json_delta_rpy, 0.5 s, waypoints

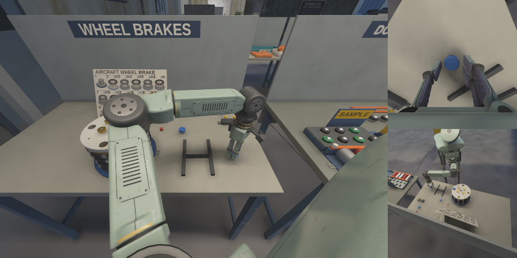R 453 -421 51, 0 0 -100, -24 97 0, 47. Base. Head -34 40. Camera 226 -48 510, 63 -43 -64, -56 -83 0

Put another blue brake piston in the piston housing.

{"arm": {"position": {"x": 0.5, "y": -0.5, "z": -11.2}, "rotation": {"roll": -0.3, "pitch": 0.0, "yaw": -0.1}}, "base": {"forward": -0.2, "left": -0.2, "turn_left": 0.0}, "head": {"pan": 0.1, "tilt": 0.0}}
